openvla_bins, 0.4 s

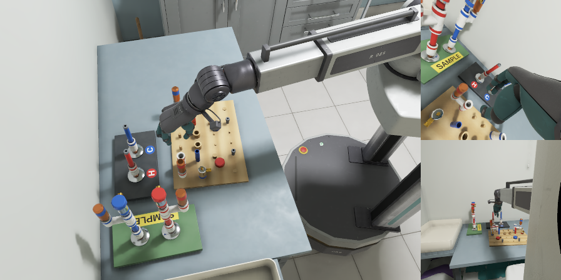R -96 -7 972, 1 46 89, -97 21 -10, 36, tips 15 22 122, 24 73 123, 6 73 123, -9 32 78, -18 32 69. Base. Camera 1803, -2 -55 -84

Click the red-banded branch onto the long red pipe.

127 128 132 129 131 132 99 128 128 128 128 128 128 128 128 128 128 128 128 128 128 129 128 128 128
